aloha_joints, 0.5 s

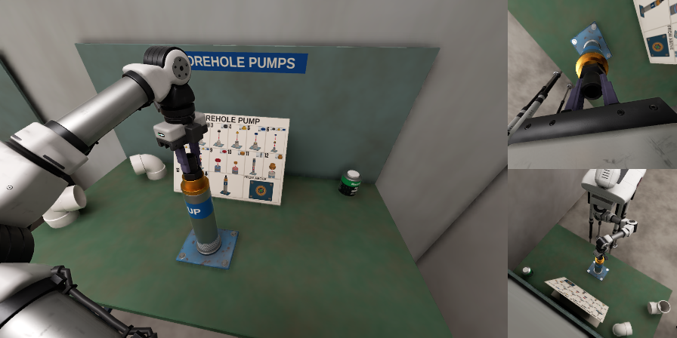R joints -79 110 67 97 66 109 -92, 648 203 366, 0 0 -100, 91 -41 0, 29. Torso joints 687. Base. Head 5 36. Camera 256 7 648, 81 7 -59, 9 -100 0
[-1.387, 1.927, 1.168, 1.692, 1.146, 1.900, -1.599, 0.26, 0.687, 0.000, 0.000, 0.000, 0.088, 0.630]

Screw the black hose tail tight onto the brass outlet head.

[-1.385, 1.923, 1.165, 1.693, 1.156, 1.896, -0.512, 0.17, 0.687, 0.000, 0.000, 0.000, 0.088, 0.630]
